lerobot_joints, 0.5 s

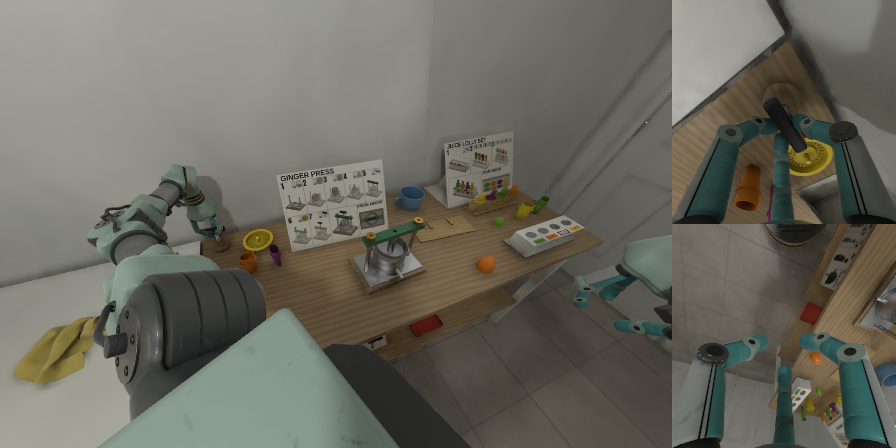R joints 93 26 -75 95 -137 131 142, 520 -102 349, 7 1 -100, 51 86 4, 42, tips 0 -29 147, 25 14 147, -24 15 146. L joints 141 112 -133 52 -136 95 -17, 142 819 99, 4 8 -100, 45 89 9, 16, tips 0 19 147, 10 -10 145, -10 -10 145. Torso joints 505. Base. Head 48 43. Camera 81 65 695, 49 54 -69, 74 -67 0
{"right_j1.pos": 93.4, "right_j2.pos": 25.6, "right_j3.pos": -74.9, "right_j4.pos": 94.6, "right_j5.pos": -136.8, "right_j6.pos": 131.1, "right_j7.pos": 142.2, "right_grip.pos": 29, "right_thumb_x.pos": 0.0, "right_thumb_y.pos": -29.0, "right_thumb_z.pos": 146.8, "right_index_x.pos": 25.1, "right_index_y.pos": 14.2, "right_index_z.pos": 146.7, "right_middle_x.pos": -24.4, "right_middle_y.pos": 15.2, "right_middle_z.pos": 146.2, "left_j1.pos": 141.3, "left_j2.pos": 112.3, "left_j3.pos": -132.9, "left_j4.pos": 52.2, "left_j5.pos": -136.5, "left_j6.pos": 94.5, "left_j7.pos": -17.4, "left_grip.pos": 11, "left_thumb_x.pos": 0.0, "left_thumb_y.pos": 19.1, "left_thumb_z.pos": 147.0, "left_index_x.pos": 10.4, "left_index_y.pos": -9.8, "left_index_z.pos": 144.7, "left_middle_x.pos": -10.4, "left_middle_y.pos": -10.0, "left_middle_z.pos": 145.2, "t1.pos": 504.6, "forward.pos": 0.0, "left.pos": 0.0, "turn_left.pos": 0.0, "pan.pos": 47.6, "tilt.pos": 43.1}

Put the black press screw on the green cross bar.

{"right_j1.pos": 93.5, "right_j2.pos": 25.6, "right_j3.pos": -74.9, "right_j4.pos": 94.4, "right_j5.pos": -136.7, "right_j6.pos": 131.2, "right_j7.pos": 142.0, "right_grip.pos": 29, "right_thumb_x.pos": 0.0, "right_thumb_y.pos": -29.1, "right_thumb_z.pos": 146.8, "right_index_x.pos": 25.3, "right_index_y.pos": 13.9, "right_index_z.pos": 146.7, "right_middle_x.pos": -25.0, "right_middle_y.pos": 15.6, "right_middle_z.pos": 146.2, "left_j1.pos": 125.9, "left_j2.pos": 111.9, "left_j3.pos": -117.5, "left_j4.pos": 74.4, "left_j5.pos": -140.0, "left_j6.pos": 106.7, "left_j7.pos": -4.6, "left_grip.pos": 1, "left_thumb_x.pos": 0.0, "left_thumb_y.pos": 7.3, "left_thumb_z.pos": 141.9, "left_index_x.pos": 5.5, "left_index_y.pos": -2.9, "left_index_z.pos": 141.8, "left_middle_x.pos": -4.3, "left_middle_y.pos": -2.3, "left_middle_z.pos": 141.0, "t1.pos": 503.5, "forward.pos": -0.1, "left.pos": 0.2, "turn_left.pos": 0.0, "pan.pos": 47.6, "tilt.pos": 43.1}
